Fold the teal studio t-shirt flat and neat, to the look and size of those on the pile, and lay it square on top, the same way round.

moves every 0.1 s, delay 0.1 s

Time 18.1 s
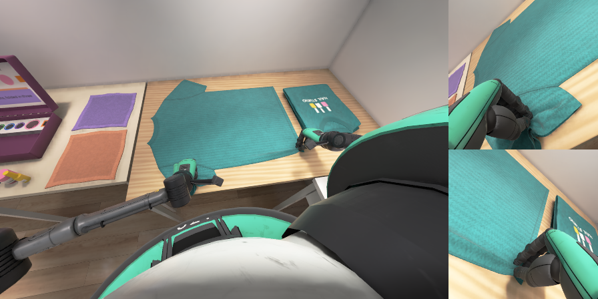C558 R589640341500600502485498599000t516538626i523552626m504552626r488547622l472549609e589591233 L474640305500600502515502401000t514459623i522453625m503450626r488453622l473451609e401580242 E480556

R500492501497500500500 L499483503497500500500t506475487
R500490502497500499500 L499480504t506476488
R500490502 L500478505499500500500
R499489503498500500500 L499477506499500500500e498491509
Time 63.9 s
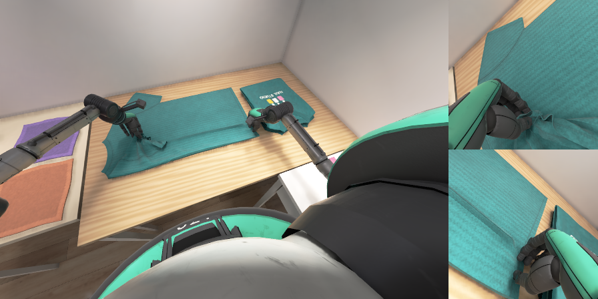C558 R538639367500600500465500594022t515529624i521566625m504566625r487564622l472567610e586594270 L410635350509597476532474409008t516463624i521441626m503441626r487440623l470438611e398561258 E480556

R500493500t500495500i500505500m500505500l501506500 L499501501500502500500t500511499m501491498r501492498l502491499
R500492501 L499501502500503500500r500495498l501496499
R500491500 L499500502500503500500r500496499
R500491500i500499500 L499500503500503500500
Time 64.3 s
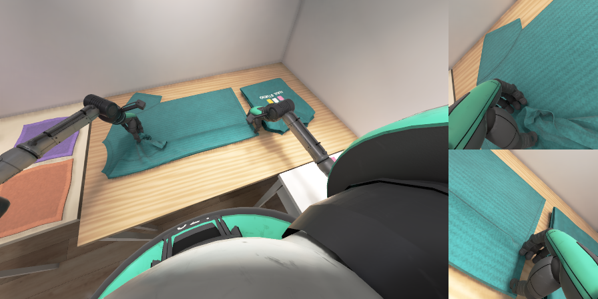C558 R538636367500600500466500594043t515518625i521576625m504576625r487576622l473577610e586593270 L410636351508597475529474408049t515486624i521421625m504422625r487423622l472419610e398561259 E480556

R500491500 L499500503500503500500l500499500
R500491501 L499500504501503500500
R500490501 L498500505503502501500
R499489501 L498500507504502501500
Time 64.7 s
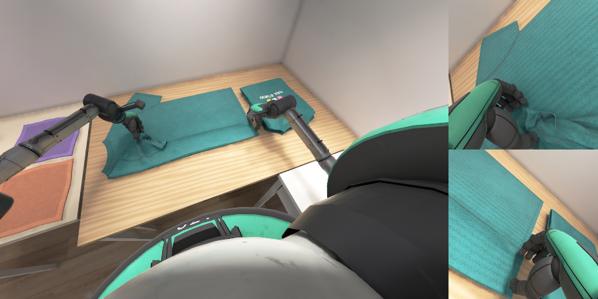C558 R538632367500600500466500594042t515518625i521575625m504576625r487576622l473578610e587593271 L409636352507597475525474407050t515486624i521421625m504421625r487420621l473418609e399561260 E480556

R499489501501499501500 L498500509504502501500
R500489502 L499500512505502501500
R500489503 L499501514505502501500
R499488504501500500500 L498501515505502501500
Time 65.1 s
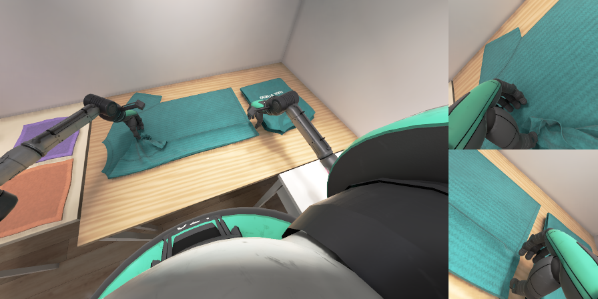C558 R538628368500600501465499594042t515518625i521575625m504576625r487576622l473578610e587592272 L409636356505598481523480405050t515486624i521421625m504421625r487420621l473418609e400561261 E480556

R499488505 L497500516505502501500
R499488505501500500500 L497499516505502501500
R499488506501500501500 L496500515505502501500e507497509
R499488508 L496500513505502501500
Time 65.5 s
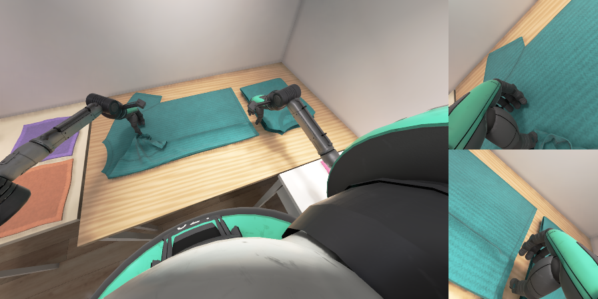C558 R537623370500600502465498594042t515518625i521575625m504576625r487576622l473578610e587592274 L407636363503599487520487403050t515486624i521421625m504421625r487420621l473418609e404562264 E480556

R499488508 L495499511505502502500
R498488509501500500500 L495495510505501502500
R498488509 L494488509506500501500
R499488510501500500500 L494482507507500501500
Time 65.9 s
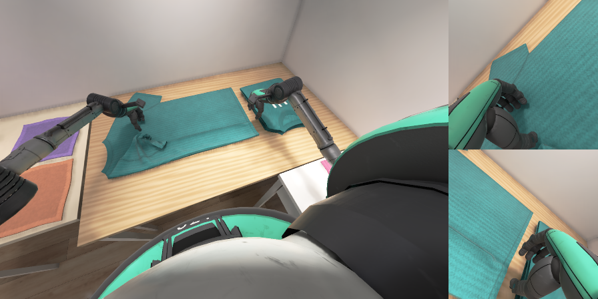C558 R537618373499600503465497594042t515518625i521575625m504576625r487576622l473578610e586591278 L406636368501600494518494402050t515486624i521421625m504421625r487420621l473418609e406561266 E480556

R499488510501500500500 L495478504507500501500
R498488511501500501500 L496477501506500501500
R498488511501500501500 L496477498
R498488512 L496479495501500500500
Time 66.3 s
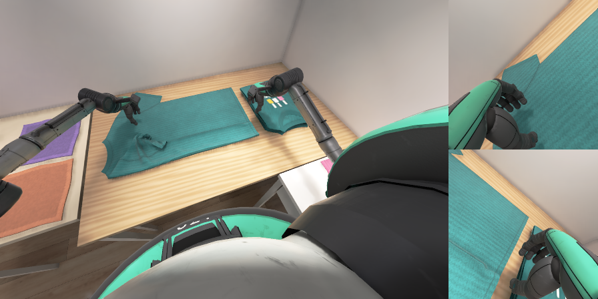C558 R536614378498600504465495594042t515518625i521575625m504576625r487576622l473578610e585590282 L403627371499600503518503402050t515486624i521421625m504421625r487420621l473418609e401559263 E480556

R499489512501500500500 L496479493501500500500
R499489513502500500500 L496479491
R498489512 L495479489501500500500
R498489512 L494479487501500500500
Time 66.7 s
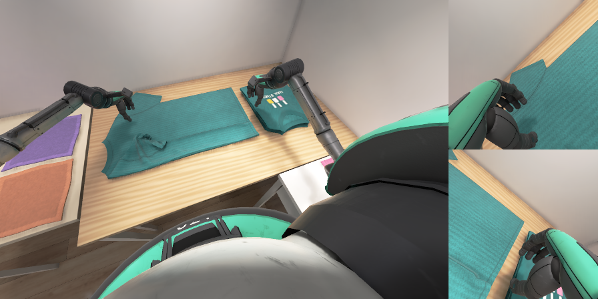C558 R535609383498600506465494593042t515518625i521575625m504576625r487576622l473578610e583588287 L402619368499600505518505402050t515486624i521421625m504421625r487420621l473418609e396556258 E480556

R498490512 L493480486501500500500
R498491511501500501500 L494480485501500500500
R498491511 L495481484e486489484
R499491510 L495482484
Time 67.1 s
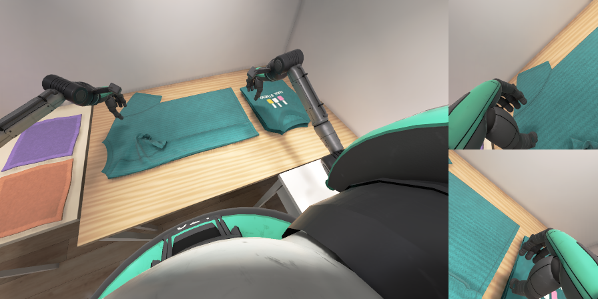C558 R534605388497600507465493593042t515518625i521575625m504576625r487576622l473578610e581586291 L399610363499600507518507402050t515486624i521421625m504421625r487420621l473418609e390554252 E480556

R499491510501500500500 L495482484501500500500
R499493509 L496484484
R499493509 L496485484
R499495506 L497489489
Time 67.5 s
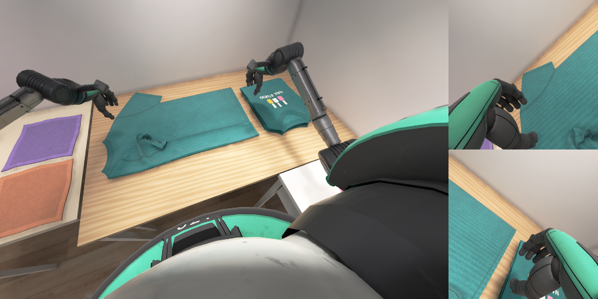C558 R534602392497600508465492593042t515518625i521575625m504576625r487576622l473578610e579585295 L397603356498600509518509402050t515486624i521421625m504421625r487420621l473418609e385550245 E480556

hold
hold
L501501500t500499500i500501500l500501500
L503504497502500501500t500495500i500505500m500505500r500505500l500506500
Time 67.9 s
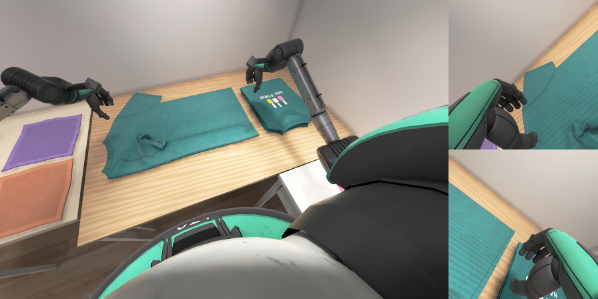C558 R534601394497600508465492593042t515518625i521575625m504576625r487576622l473578610e579584296 L396601353499600508518508402050t515486624i521421625m504421625r487420621l473418609e383549242 E480556

L506507494503500501500
L508510492504499501500t500495500i500505500m500505500r500505500l500506500
L510511492505499501500t500496500i500504500m500504500r500505500l500504500
L511513491506499501500t500496500r500503500
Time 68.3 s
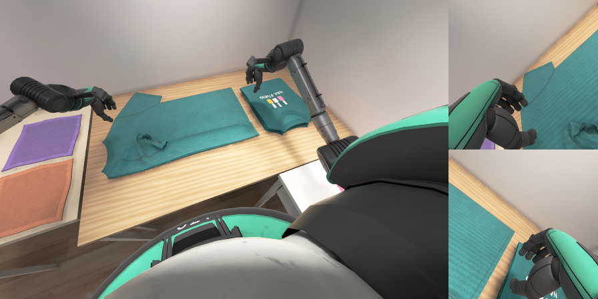C558 R534601394497600508465492593042t515518625i521575625m504576625r487576622l473578610e579584297 L399604351497599513519513403040t515481624i521426625m504426625r487425621l472424609e383550240 E480556

L511513491506499501500i500502500m500501500l500501500
L511514491506499501500t500499500m500501500
L510514491507499502500t500497500i500503500m500501500
L510515491507498502500t500499500i500501500
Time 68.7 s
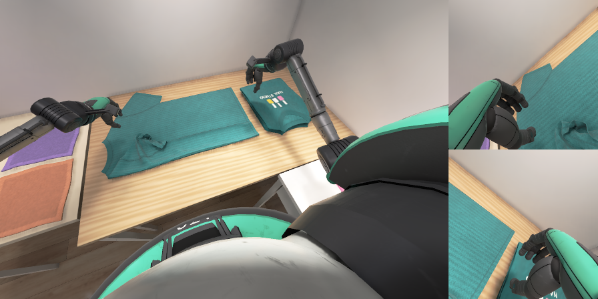C558 R534601394497600508465492593042t515518625i521575625m504576625r487576622l473578610e579584296 L403609348495598521520522405035t515478624i521429625m504428625r487428621l472426609e382554235 E480556

L510516492507498502500
L510516493508499501500t500501500i500499500
L510516493508499501500i500499500
L508516494508498502500
